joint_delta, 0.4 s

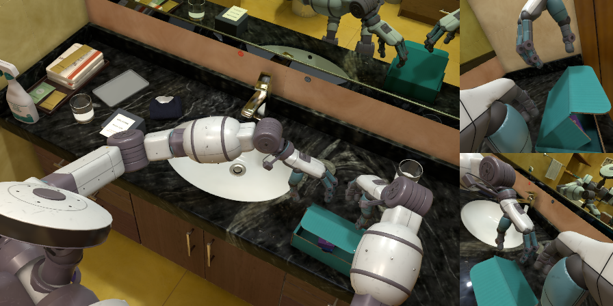R joints 103 42 -52 74 93 -82 -23, 861 -240 1056, -13 9 -99, 60 80 -1, 74, tips 21 11 153, 30 105 154, 6 105 154. L joints 94 23 -58 82 72 -58 5, 861 -87 958, -3 -29 -96, -69 69 -19, 74, tips 22 -11 153, 30 -105 155, 6 -106 155. Torso joints 408. Base. Camera 50 -611 2242, 43 49 -76, 76 -65 2

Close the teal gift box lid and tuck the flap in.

R509504437632379515771501t500499500i500501500m500500500 L498480462476374482656500t500500500i500500500m500500500 B500500500
